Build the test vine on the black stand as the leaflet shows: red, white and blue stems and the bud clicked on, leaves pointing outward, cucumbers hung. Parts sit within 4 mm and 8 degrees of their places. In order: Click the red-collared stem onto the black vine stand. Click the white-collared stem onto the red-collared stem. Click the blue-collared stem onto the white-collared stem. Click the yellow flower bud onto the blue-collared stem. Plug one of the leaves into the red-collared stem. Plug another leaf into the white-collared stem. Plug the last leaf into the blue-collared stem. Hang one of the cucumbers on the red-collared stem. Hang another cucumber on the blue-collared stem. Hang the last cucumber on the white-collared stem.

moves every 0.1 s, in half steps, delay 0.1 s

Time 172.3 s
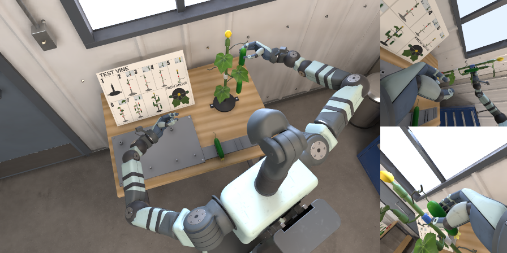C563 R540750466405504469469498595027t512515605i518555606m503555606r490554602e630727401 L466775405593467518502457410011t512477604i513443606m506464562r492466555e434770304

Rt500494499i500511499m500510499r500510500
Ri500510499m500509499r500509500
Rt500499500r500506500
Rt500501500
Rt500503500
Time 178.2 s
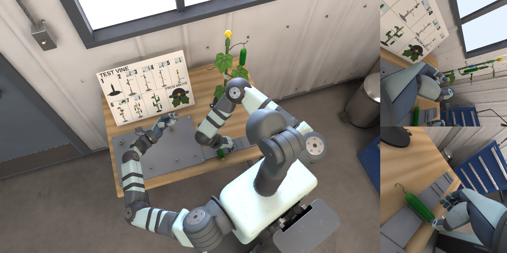C563 R515820387487599496595514527041t512513604i518566605m503566605r490566602e528717396 L465775405592467518502457410011t512477604i513443606m506464562r492466555e434770303

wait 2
R503502500
R501510499
R501520499
R500532497
R499538499
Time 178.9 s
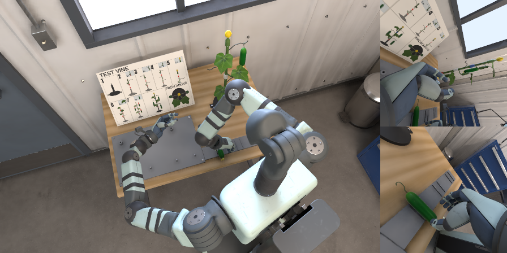C563 R515824387487599496595514527041t512513604i518566605m503566605r490566602e527720395 L465775405592467518502457410011t512477604i513443606m506464562r492466555e434770303

R499536499501502499500
R500530500
R500526497501500501500
R501520499
R500514500
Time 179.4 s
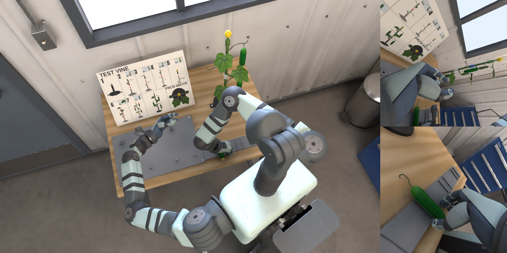C563 R514833387487599497595513527041t512513604i518566605m503566605r490566602e524727393 L465775405592467518502457410011t512477604i513443606m506464562r492466555e434770303

R500508500
hold
hold
Rt500502500i500498500m500498500r500498500
Rt500505500i500495500m500495500r500495500
hold
